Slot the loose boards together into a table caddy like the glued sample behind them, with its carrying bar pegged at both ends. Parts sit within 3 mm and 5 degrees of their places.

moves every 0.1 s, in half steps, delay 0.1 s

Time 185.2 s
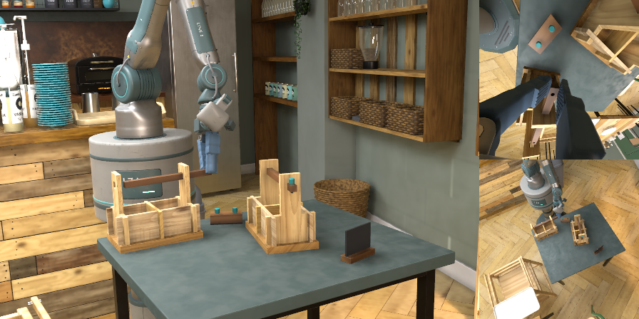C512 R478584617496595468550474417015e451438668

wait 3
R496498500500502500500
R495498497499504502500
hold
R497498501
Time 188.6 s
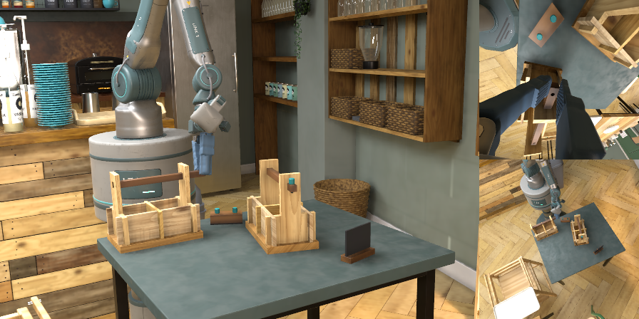C512 R473584614495595468548474416015e449438667

hold
hold
hold
hold
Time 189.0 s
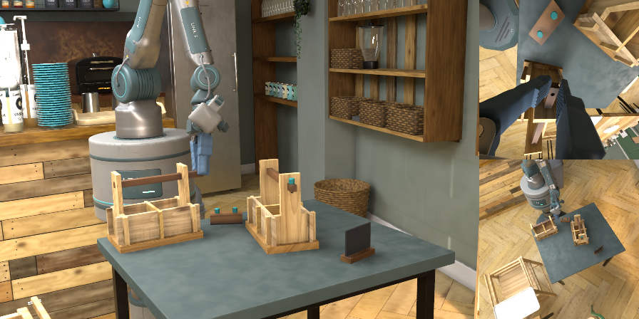C512 R472584614495595468548474416015e449438666

hold
R494498499
R487498495
R479498492
R478498491
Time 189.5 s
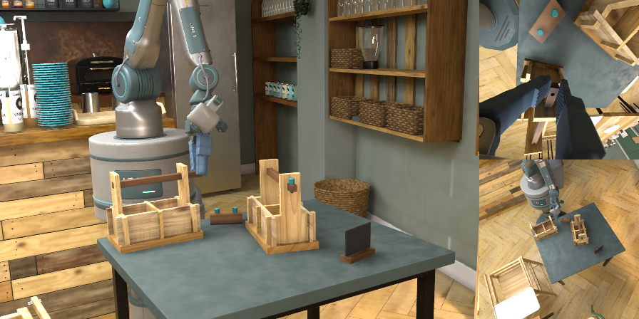C512 R471584613495595468548474416015e448438666

R478498491
R481498493
R485498495
R490498497
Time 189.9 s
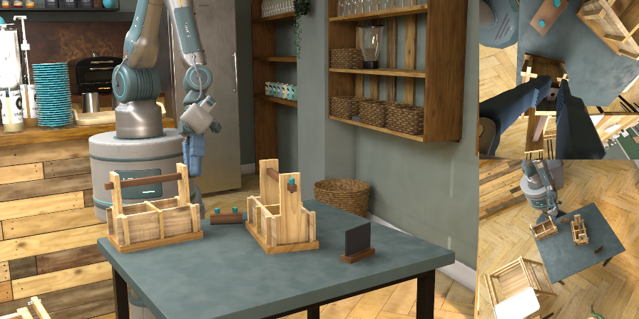C512 R467584611495595468548474416015e446437665

hold
hold
R501498503
R503498504
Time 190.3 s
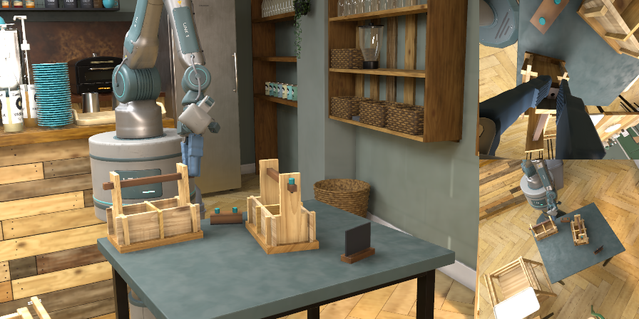C512 R466584611495595468548474416015e445437665

R503498504
R501498503498500499511
hold
hold
